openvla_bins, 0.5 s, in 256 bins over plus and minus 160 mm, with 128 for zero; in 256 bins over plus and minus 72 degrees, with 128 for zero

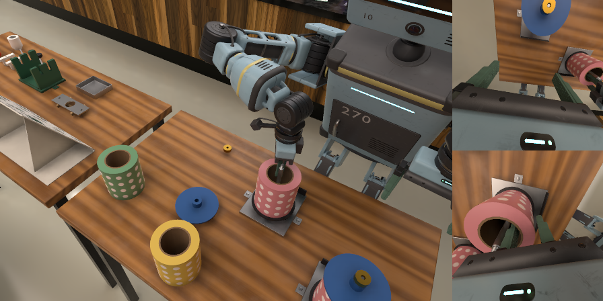R 154 47 865, -3 70 72, 15 -71 69, 36. L 365 112 568, -3 69 72, -78 -46 42, 110. Base. Camera 793, 3 -69 -72

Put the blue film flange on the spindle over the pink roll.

129 117 117 128 128 128 83 128 128 128 128 128 128 255 128 128 128
